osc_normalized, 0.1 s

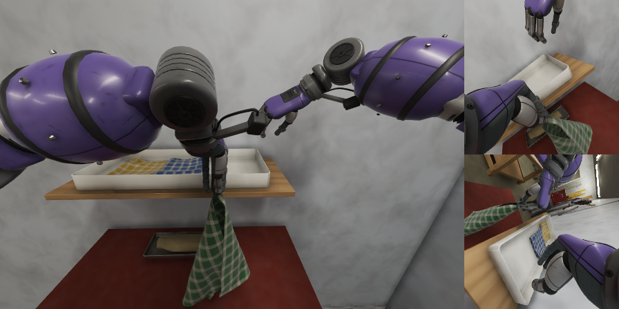R 573 -115 524, 59 11 -80, -19 98 0, 30, tips 15 24 124, 21 69 126, 4 69 125, -12 70 122. L 411 29 435, 2 -1 -100, -100 5 -2, 0, tips 15 -43 124, 22 -50 125, 4 -51 126, -13 -47 122. Base. Head 0 20. Camera 116 0 620, 94 0 -34, 0 -100 0

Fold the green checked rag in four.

[0.000, 0.000, 0.000, 0.000, 0.000, 0.000, 0.37, 0.000, 0.000, 0.000, 0.000, 0.000, 0.000, 0.000, 0.000, 0.000, 0.000, 0.000, 0.000, 0.008, 0.021, 0.053, 0.005, 0.003, 0.020, 1.00, 0.000, 0.000, 0.000, 0.000, 0.000, 0.000, 0.000, 0.000, 0.000, 0.000, 0.000, 0.000, 0.000, 0.000, 0.000, 0.000, 0.000]
